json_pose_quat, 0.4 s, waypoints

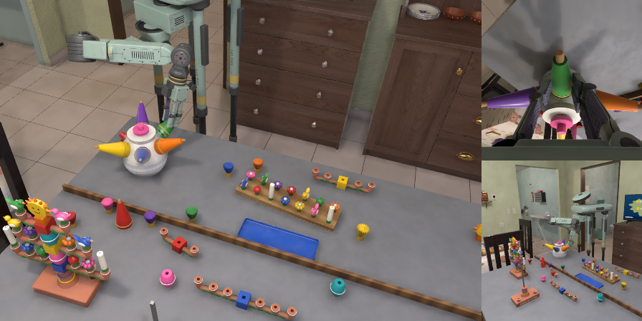R 455 314 163, 28 -8 -96, 21 98 -2, 36. Base. Camera 1292 1284 1085, -60 -45 -66, -63 78 3
{"arm": {"position": [0.455, 0.314, 0.163], "rotation": [0.143, 0.100, 0.984, -0.026], "gripper": 0.036}, "base": [0.000, 0.000, 0.000]}

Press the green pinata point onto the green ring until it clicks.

{"arm": {"position": [0.461, 0.312, 0.159], "gripper": 0.033}}
